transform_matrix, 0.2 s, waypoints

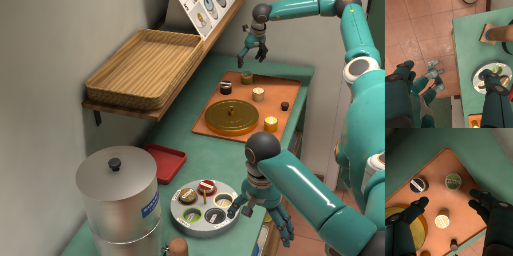R 466 -606 128, 18 -18 -97, -74 -67 -1, 78, tips 0 -48 145, 12 47 147, -12 47 147. L 384 337 227, 0 0 -100, 92 -40 0, 126, tips 0 75 145, 12 -74 147, -12 -74 147. Camera 372 1082 1087, 16 -78 -61, -99 -16 -6
right matrix: 0.650 -0.738 0.180 0.466 -0.715 -0.674 -0.183 -0.606 0.257 -0.010 -0.966 0.128; gripper: 0.078; thumb: 0.000 -0.048 0.145; index: 0.012 0.047 0.147; middle: -0.012 0.047 0.147
left matrix: 0.403 0.915 0.000 0.384 0.915 -0.403 -0.001 0.337 -0.001 0.001 -1.000 0.227; gripper: 0.126; thumb: 0.000 0.075 0.145; index: 0.012 -0.074 0.147; middle: -0.012 -0.074 0.147

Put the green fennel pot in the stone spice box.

right matrix: 0.650 -0.737 0.182 0.467 -0.713 -0.675 -0.187 -0.628 0.261 -0.008 -0.965 0.106; gripper: 0.079; middle: -0.012 0.047 0.146
